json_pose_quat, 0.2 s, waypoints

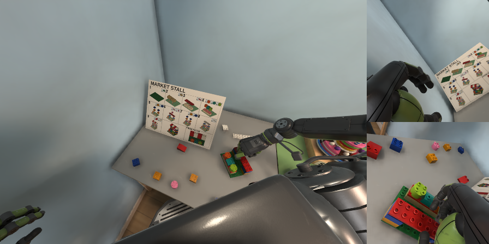R 227 -384 62, 0 1 -100, 14 99 1, 24, tips 17 20 106, 16 75 108, 6 43 74, -10 40 66, -21 39 60. L 198 302 271, 55 -54 -64, -45 46 -77, 42, tips 15 -18 124, 24 -76 126, 6 -75 125, -10 -40 66, -21 -39 59. Base. Head -19 51. Camera 91 -25 637, 60 -21 -77, -32 -95 0
{"right": {"position": [0.227, -0.384, 0.062], "rotation": [0.002, -0.071, -0.997, -0.007], "gripper": 0.024, "thumb": [0.017, 0.020, 0.106], "index": [0.016, 0.075, 0.108], "middle": [0.006, 0.043, 0.074], "ring": [-0.010, 0.040, 0.066], "little": [-0.021, 0.039, 0.060]}, "left": {"position": [0.198, 0.302, 0.271], "rotation": [0.166, -0.344, 0.837, -0.391], "gripper": 0.042, "thumb": [0.015, -0.018, 0.124], "index": [0.024, -0.076, 0.126], "middle": [0.006, -0.075, 0.125], "ring": [-0.010, -0.040, 0.066], "little": [-0.021, -0.039, 0.059]}, "base": [0.000, 0.000, 0.000], "head": [-0.330, 0.885]}

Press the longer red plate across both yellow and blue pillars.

{"right": {"position": [0.228, -0.383, 0.062], "rotation": [0.000, -0.073, -0.997, -0.007], "gripper": 0.023, "thumb": [0.017, 0.022, 0.106], "index": [0.017, 0.072, 0.107], "middle": [0.006, 0.043, 0.073], "ring": [-0.010, 0.040, 0.065], "little": [-0.021, 0.039, 0.059]}, "left": {"position": [0.197, 0.302, 0.271], "rotation": [0.163, -0.347, 0.837, -0.390], "little": [-0.021, -0.039, 0.058]}, "base": [0.001, 0.000, 0.000]}
